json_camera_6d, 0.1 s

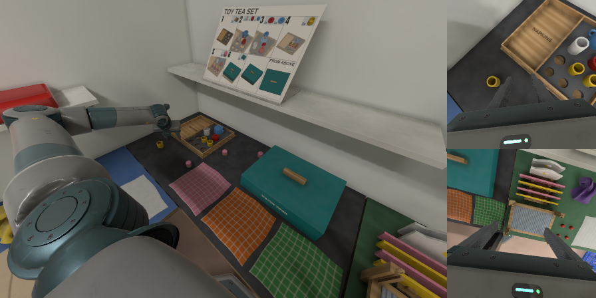R 475 176 157, 0 74 67, 79 41 -46, 128. L -295 -68 890, -5 31 95, 99 -8 8, 53. Base. Head 38 42. Camera 1384, 0 -74 -67
{"right": {"position": [0.475, 0.176, 0.157], "rotation": [0.616, -0.527, 0.585, 0.788, 0.413, -0.457], "gripper": 0.128}, "left": {"position": [-0.295, -0.068, 0.890], "rotation": [-0.106, -0.945, 0.308, 0.993, -0.083, 0.085], "gripper": 0.053}, "base": [0.000, 0.000, 0.000], "head": [0.663, 0.733]}

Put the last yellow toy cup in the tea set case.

{"right": {"position": [0.474, 0.176, 0.157], "rotation": [0.615, -0.529, 0.585, 0.788, 0.413, -0.456], "gripper": 0.128}, "left": {"position": [-0.349, -0.063, 0.887], "rotation": [-0.257, -0.924, 0.284, 0.955, -0.197, 0.223], "gripper": 0.053}, "base": [0.000, 0.000, 0.000], "head": [0.661, 0.733]}
